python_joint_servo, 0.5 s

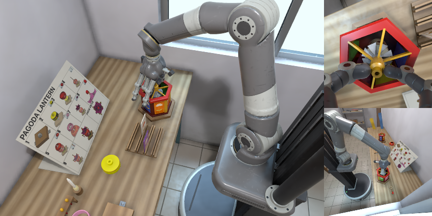R joints 33 17 17 109 -24 65 -106, 523 -160 156, 0 0 -100, 27 96 0, 20, tips 0 -24 157, 30 113 167, 0 20 159, -30 113 167. Torso joints 679. Base. Camera 190 511 970, 25 -55 -79, -92 -38 -2
arm.servo_j([0.579, 0.293, 0.289, 1.899, -0.412, 1.131, -1.846])
arm.gripper.move(0.020)
arm.move_thumb(0.000, -0.024, 0.157)
arm.move_index(0.030, 0.113, 0.167)
arm.move_middle(0.000, 0.020, 0.159)
arm.move_ring(-0.030, 0.113, 0.167)
torso.move(0.679)
base.move(0.000, 0.000, 0.000)

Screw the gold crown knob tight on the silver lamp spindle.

arm.servo_j([0.438, 0.291, 0.122, 1.893, -0.351, 1.129, -0.875])
arm.gripper.move(0.006)
arm.move_thumb(0.000, -0.018, 0.155)
arm.move_index(0.030, 0.099, 0.175)
arm.move_middle(0.000, 0.009, 0.154)
arm.move_ring(-0.030, 0.098, 0.175)
